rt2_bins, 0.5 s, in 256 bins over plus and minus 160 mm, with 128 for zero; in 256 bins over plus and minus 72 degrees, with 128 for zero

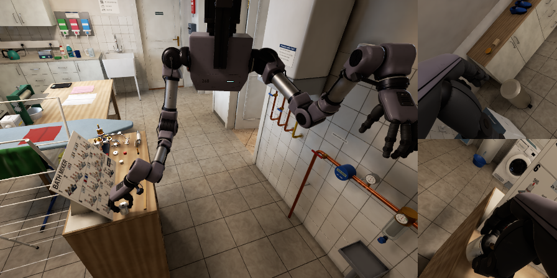R 500 -415 65, 0 0 -100, 34 -94 0, 35, tips 15 21 124, 23 70 125, 5 73 126, -12 41 57, -27 39 52. L 593 425 530, 0 0 -100, -100 0 0, 96, tips 15 12 123, 26 -105 124, 5 -106 125, -16 -106 122, -40 -102 103. Base. Camera 1051 -40 831, -83 0 -57, -2 100 3

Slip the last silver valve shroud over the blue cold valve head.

0 128 128 128 128 128 128 201 128 128 128 128 128 128 128 128 128 128 128 128 128 128 128 128 128 128 128 128 128 0 128 128 128 128 128 128 128 128 128 128 128 128 128 128 128 83 117 120
